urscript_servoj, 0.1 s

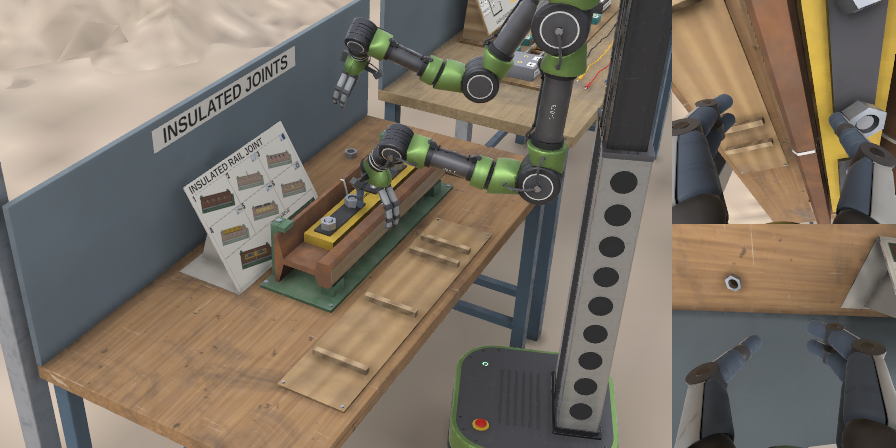R joints 0 20 93 -40 -101 -85, 631 -290 252, 31 0 -95, 17 98 5, 49, tips 0 -34 146, 12 33 147, -12 32 146. L joints -7 -5 107 23 -69 144, 475 133 138, 0 0 -100, 75 -66 0, 106, tips 0 60 146, 12 -63 147, -12 -63 147. Torso joints 768. Base. Camera 203 2180 1415, 15 -83 -54, -98 -18 0
servoj([-0.0049, 0.3514, 1.6317, -0.7035, -1.7606, -1.4922]) # right
rq_move(155) # right
set_thumb([0.000, -0.034, 0.146]) # right
set_index([0.012, 0.033, 0.147]) # right
set_middle([-0.012, 0.032, 0.146]) # right
servoj([-0.1164, -0.0957, 1.8734, 0.4012, -1.2034, 2.5059]) # left
rq_move(40) # left
set_thumb([0.000, 0.060, 0.146]) # left
set_index([0.012, -0.063, 0.147]) # left
set_middle([-0.012, -0.063, 0.147]) # left
set_torso([0.768])
set_base([0.000, 0.000, 0.0000])

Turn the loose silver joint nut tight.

servoj([-0.0037, 0.3519, 1.6306, -0.7029, -1.7595, -1.4925]) # right
rq_move(154) # right
set_index([0.012, 0.032, 0.147]) # right
set_middle([-0.012, 0.033, 0.146]) # right
servoj([-0.1045, -0.0158, 1.7916, 0.3972, -1.2011, 2.5058]) # left
rq_move(37) # left
set_thumb([0.000, 0.061, 0.146]) # left
set_base([0.000, 0.000, 0.0007])
